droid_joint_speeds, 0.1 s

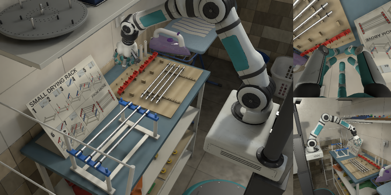R joints 3 29 92 -10 43 -6, 703 -63 1085, 28 -13 -95, 95 17 25, 32, tips 0 -24 147, 23 -8 147, 14 20 146, -14 20 146, -23 -7 147. Torso joints 746. Base. Camera -2 918 1921, 38 -64 -67, -86 -51 0

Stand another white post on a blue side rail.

[0.33, 0.42, -0.50, 0.08, 0.11, -0.22, 0.79, 0.000, 0.000, 0.000, 0.000, 0.000, 0.000, 0.000, 0.000, 0.000, 0.000, 0.000, 0.000, 0.000, 0.000, 0.000, 0.000, 0.000, 0.000, 0.00]
